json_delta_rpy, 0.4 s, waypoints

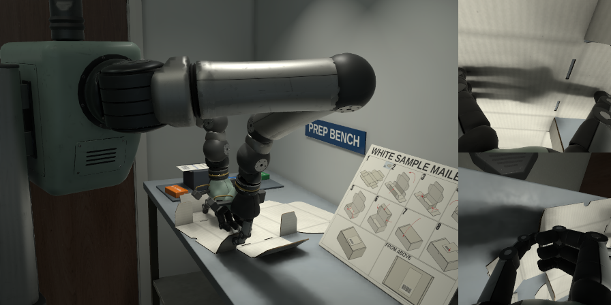R 415 -72 929, 4 31 -95, 9 95 31, 0, tips 0 0 145, 23 11 108, 0 12 109, -23 11 108. L 535 135 878, 9 -2 -100, 9 100 -1, 126, tips 0 102 125, 23 -103 128, 0 -103 128, -23 -103 129. Base. Camera -304 -949 1391, 61 77 -21, 78 -62 0

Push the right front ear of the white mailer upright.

{"right": {"position": {"x": 5.1, "y": 52.9, "z": 6.8}, "rotation": {"roll": 0.0, "pitch": 0.1, "yaw": 0.1}, "thumb": {"thumb_x": 0.0, "thumb_y": 0.1, "thumb_z": -0.4}, "index": {"index_x": 0.0, "index_y": 0.1, "index_z": -0.1}, "middle": {"middle_x": 0.0, "middle_y": 0.4, "middle_z": 0.2}, "ring": {"ring_x": 0.0, "ring_y": 0.1, "ring_z": -0.1}}, "left": {"position": {"x": -2.0, "y": 3.0, "z": -15.0}, "rotation": {"roll": 2.0, "pitch": -0.4, "yaw": 0.1}, "thumb": {"thumb_x": 0.0, "thumb_y": -14.4, "thumb_z": 10.7}, "index": {"index_x": 0.0, "index_y": 20.0, "index_z": 14.0}, "middle": {"middle_x": 0.0, "middle_y": 0.7, "middle_z": 0.3}, "ring": {"ring_x": 0.0, "ring_y": -0.8, "ring_z": -0.8}}, "base": {"forward": 0.0, "left": 0.2, "turn_left": 0.0}}
